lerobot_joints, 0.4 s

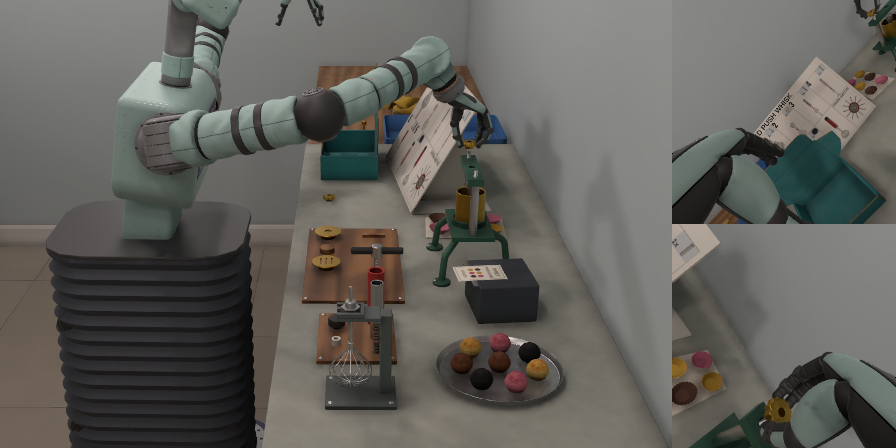R joints 108 45 -73 70 -123 83 -168, 659 -86 237, -1 -1 -100, 97 26 -1, 22, tips 13 22 104, 18 57 105, 3 58 105. L joints -29 99 98 113 160 -136 83, 294 400 390, 0 0 -100, -100 0 0, 81, tips 13 10 103, 18 -89 104, 3 -90 105. Torso joints 209. Base. Camera 420 -1920 827, -2 92 -39, 100 1 -1
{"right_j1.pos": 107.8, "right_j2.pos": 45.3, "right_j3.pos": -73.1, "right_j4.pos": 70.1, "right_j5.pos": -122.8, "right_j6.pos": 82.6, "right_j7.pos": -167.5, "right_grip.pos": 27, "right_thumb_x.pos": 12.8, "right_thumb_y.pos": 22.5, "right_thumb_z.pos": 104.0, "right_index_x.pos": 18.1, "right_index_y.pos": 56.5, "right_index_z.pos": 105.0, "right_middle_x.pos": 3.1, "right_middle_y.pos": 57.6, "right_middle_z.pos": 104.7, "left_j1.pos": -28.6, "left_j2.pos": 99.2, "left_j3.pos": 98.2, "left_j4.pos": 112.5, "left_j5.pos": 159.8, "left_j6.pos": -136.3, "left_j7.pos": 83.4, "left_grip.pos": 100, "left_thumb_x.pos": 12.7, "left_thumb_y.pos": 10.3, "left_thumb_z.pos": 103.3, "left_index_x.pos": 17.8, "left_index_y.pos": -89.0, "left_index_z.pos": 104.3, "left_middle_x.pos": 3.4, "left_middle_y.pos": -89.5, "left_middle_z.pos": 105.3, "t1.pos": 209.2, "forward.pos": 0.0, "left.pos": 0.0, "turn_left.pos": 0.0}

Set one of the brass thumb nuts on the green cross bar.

{"right_j1.pos": 107.6, "right_j2.pos": 45.6, "right_j3.pos": -73.0, "right_j4.pos": 70.3, "right_j5.pos": -123.0, "right_j6.pos": 82.2, "right_j7.pos": -167.3, "right_grip.pos": 9, "right_thumb_x.pos": 12.8, "right_thumb_y.pos": 29.5, "right_thumb_z.pos": 102.0, "right_index_x.pos": 17.1, "right_index_y.pos": 51.6, "right_index_z.pos": 104.0, "right_middle_x.pos": 3.3, "right_middle_y.pos": 54.0, "right_middle_z.pos": 103.7, "left_j1.pos": -28.6, "left_j2.pos": 99.2, "left_j3.pos": 98.1, "left_j4.pos": 112.5, "left_j5.pos": 159.8, "left_j6.pos": -136.2, "left_j7.pos": 83.3, "left_grip.pos": 100, "left_thumb_x.pos": 12.7, "left_thumb_y.pos": 10.3, "left_thumb_z.pos": 103.3, "left_index_x.pos": 17.8, "left_index_y.pos": -89.0, "left_index_z.pos": 104.3, "left_middle_x.pos": 3.4, "left_middle_y.pos": -89.5, "left_middle_z.pos": 105.3, "t1.pos": 209.2, "forward.pos": 0.0, "left.pos": -0.1, "turn_left.pos": 0.0}
